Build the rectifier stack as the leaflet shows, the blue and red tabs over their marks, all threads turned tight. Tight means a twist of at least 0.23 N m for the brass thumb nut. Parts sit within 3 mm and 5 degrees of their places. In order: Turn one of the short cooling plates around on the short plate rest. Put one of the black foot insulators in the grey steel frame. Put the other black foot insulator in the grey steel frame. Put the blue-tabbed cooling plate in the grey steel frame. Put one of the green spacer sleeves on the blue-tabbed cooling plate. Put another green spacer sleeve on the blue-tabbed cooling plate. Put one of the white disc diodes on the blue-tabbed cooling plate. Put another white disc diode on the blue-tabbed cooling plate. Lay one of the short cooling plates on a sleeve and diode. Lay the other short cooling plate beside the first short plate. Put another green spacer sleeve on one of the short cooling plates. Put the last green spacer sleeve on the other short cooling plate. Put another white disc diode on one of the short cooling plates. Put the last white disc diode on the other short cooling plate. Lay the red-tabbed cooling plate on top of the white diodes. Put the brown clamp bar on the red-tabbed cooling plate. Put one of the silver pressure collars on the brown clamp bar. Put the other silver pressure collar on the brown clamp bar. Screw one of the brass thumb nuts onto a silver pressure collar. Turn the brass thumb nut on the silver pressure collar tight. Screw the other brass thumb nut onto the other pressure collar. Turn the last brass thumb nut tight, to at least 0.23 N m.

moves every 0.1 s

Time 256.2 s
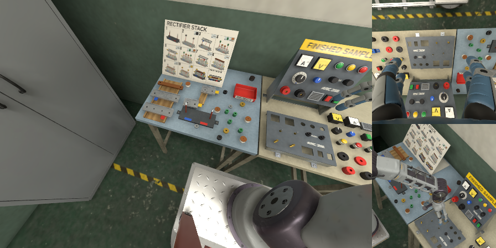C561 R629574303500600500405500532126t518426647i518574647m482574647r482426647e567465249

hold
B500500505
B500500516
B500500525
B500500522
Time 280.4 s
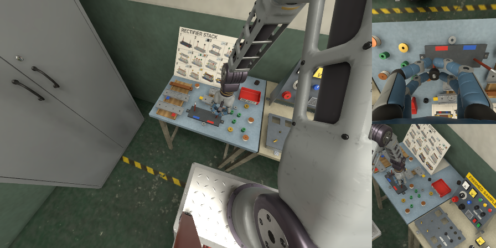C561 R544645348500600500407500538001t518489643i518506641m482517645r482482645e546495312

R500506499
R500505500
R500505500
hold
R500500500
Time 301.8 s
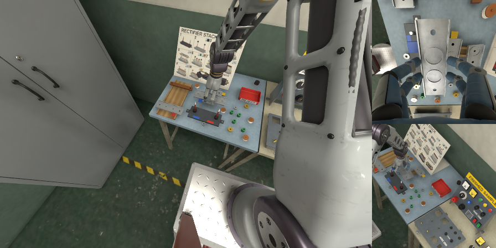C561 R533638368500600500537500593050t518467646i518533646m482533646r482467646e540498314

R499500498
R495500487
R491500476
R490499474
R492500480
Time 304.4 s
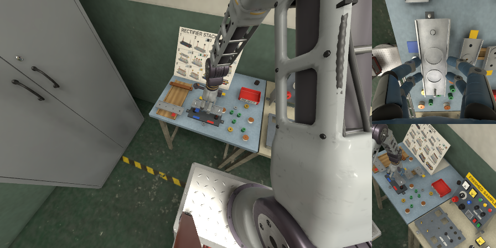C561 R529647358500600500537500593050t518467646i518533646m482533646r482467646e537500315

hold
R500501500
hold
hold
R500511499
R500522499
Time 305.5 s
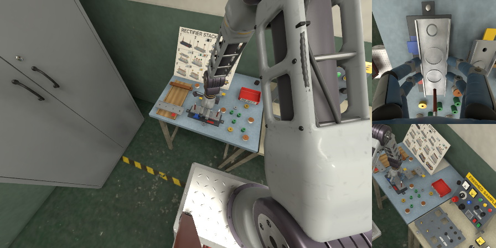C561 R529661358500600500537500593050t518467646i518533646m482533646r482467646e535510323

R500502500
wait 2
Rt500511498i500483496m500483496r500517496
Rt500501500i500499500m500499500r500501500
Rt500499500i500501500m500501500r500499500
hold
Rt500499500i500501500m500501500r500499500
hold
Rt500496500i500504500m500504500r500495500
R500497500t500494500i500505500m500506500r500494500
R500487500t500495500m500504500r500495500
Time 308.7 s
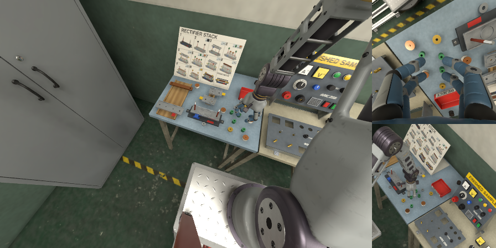C561 R577641338499600500426499567031t518476646i518523646m482523646r482476646e569490305

R525537490500471499500t500501501i500499501m500500501r500501501
R513535495500479499500t500504499i500495499m500495499r500505499
R506528498500486499500t500495502i500508503m500508503r500493503
R501516499500492499500
R500506499
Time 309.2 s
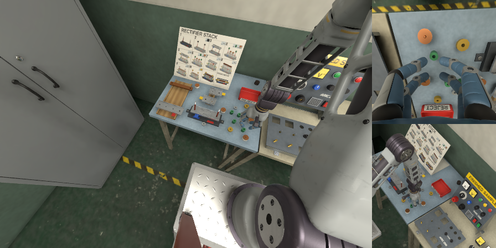C561 R584657335500600500407500537025t518479646i518520646m482520646r482480646e577502314

hold
hold
R500511501i500501500r500499500
R501522503
R501523502
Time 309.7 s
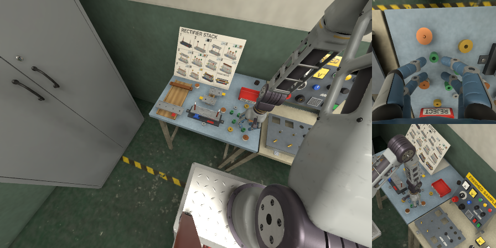C561 R584661336500600500407500537029t518478647i518522647m482522647r482478647e578506317

R500516501
R499509500
R500503500
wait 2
Rt500502500i500498500m500498500r500502500
Rt500505500i500494500m500495500r500505500
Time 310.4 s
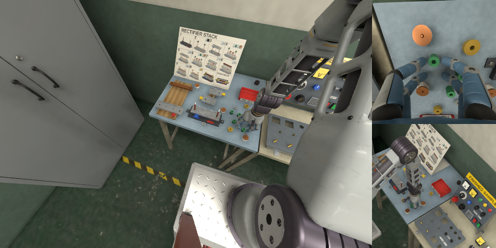C561 R584666336500600500407500537028t518478647i518522647m482522647r482478647e579510319

Rt500505500
Rt500505500i500494500m500495500r500505500
Rt500505500i500494500m500495500r500505500
Rt500501500i500498500m500499500r500501500
Rt500505498i500492497m500494498r500506498
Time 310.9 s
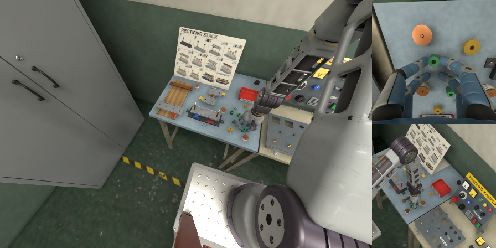C561 R584666336500600500407500537019t518483647i518517648m482516647r482484647e579510319

Rt500509496i500485494m500489495r500511495
R499499500t500512495i500482492m500485494r500515494
R496489502m500489495r500511495
R491478505t500513495i500482493m500493497r500507497
R480469511
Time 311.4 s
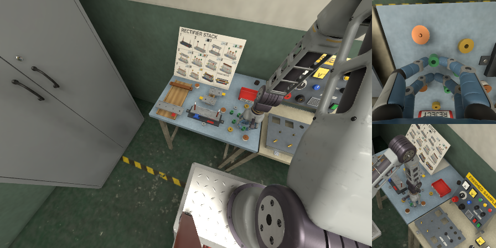C561 R583661337500600500407500537016t518484646i518516646m482506643r482494643e577506317

R470467517
R462467521
R459468522
R458469522
R459470522
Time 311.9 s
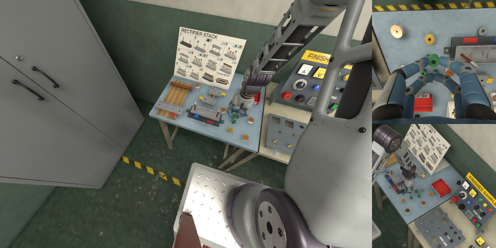C561 R564644347501600500407501537016t518484646i518516647m482506643r482494643e559494311

R461474522
R465479519
R474491514
R483501510500500501500
R492505505
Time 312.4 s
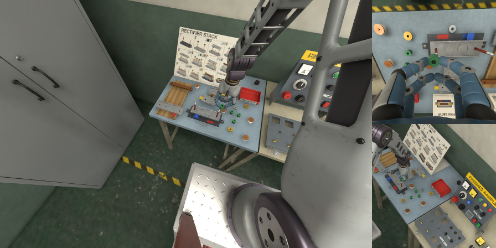C561 R548636356500600500407500537016t518484646i518516647m482506643r482494643e549492308

hold
hold
hold
R500501500
R500504500
R500506500
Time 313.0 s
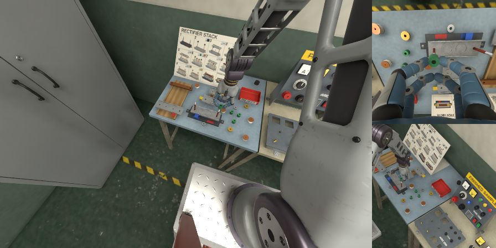C561 R547637356500600500407500537016t518484646i518516647m482506643r482494643e549492309

R500506500
R500505500
R500505500
R500505500
R500505500
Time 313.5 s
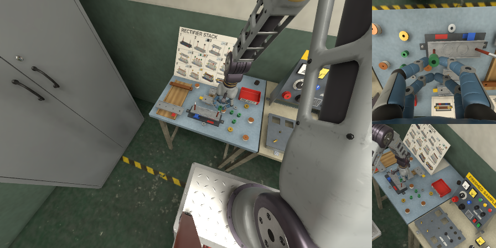C561 R547640356500600500407500537016t518484646i518516647m482506643r482494643e549494311

R500506500
R500506500
R500506500
R500505500
R500505500
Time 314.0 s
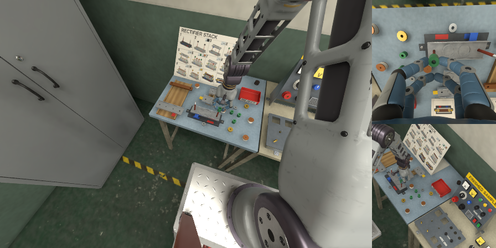C561 R547643356500600500407500537016t518484646i518516647m482506643r482494643e548496313

R500505500
R500506500
R500506500
R500505500
hold
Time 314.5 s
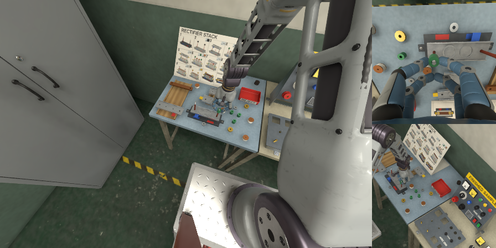C561 R547646356500600500407500537016t518484646i518516647m482506643r482494643e548498315

hold
hold
R500510500
R500520500
R500525500
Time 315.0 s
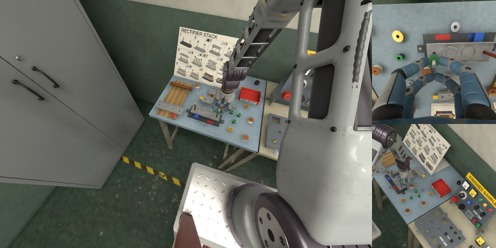C561 R547650356500600500407500537016t518484646i518516647m482506643r482494643e548501318

R500523500
R500518500
R500512500
R500506500
hold
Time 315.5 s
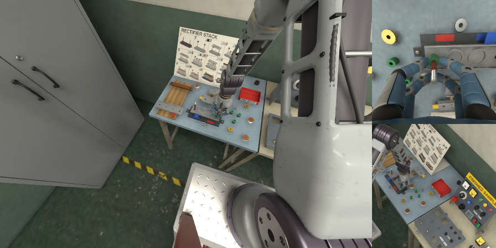C561 R547659356500600500407500537016t518484646i518516647m482506643r482494643e548508322

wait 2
Rt500506498i500491497m500497499r500503499
Rt500501500i500499500m500499500r500501500
Rt500499500i500501500m500501500r500499500
hold
Rt500499500i500500499m500501500r500499500
